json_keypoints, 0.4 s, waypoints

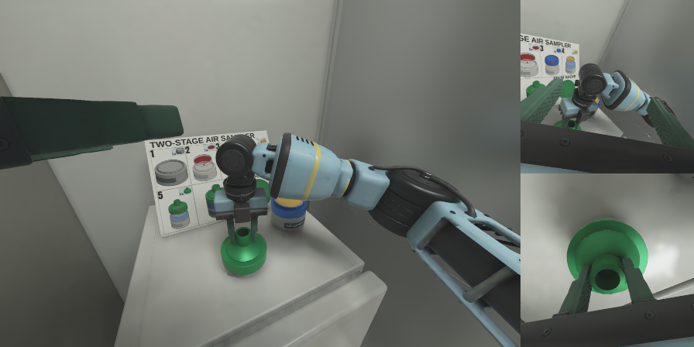R 555 -80 930, 0 -1 -100, -14 -99 1, 40. L 410 45 1215, 70 -71 -7, -68 -70 22, 110. Base. Camera 233 -26 1245, 87 -26 -41, -29 -96 0
{"right": {"points": [554.8, -78.8, 1050.1, 558.9, -50.1, 929.9, 550.7, -109.4, 930.4]}, "left": {"points": [325.4, 129.7, 1223.3, 365.2, -0.7, 1229.3, 453.9, 89.8, 1200.4]}, "base": [0.0, 0.0, 0.000]}

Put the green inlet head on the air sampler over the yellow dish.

{"right": {"points": [616.8, -178.1, 1140.7, 621.9, -153.4, 1020.6, 611.2, -204.2, 1020.9]}, "left": {"points": [325.0, 129.5, 1223.4, 364.7, -0.9, 1229.3, 453.5, 89.6, 1200.5]}, "base": [-0.1, -0.2, 0.000]}
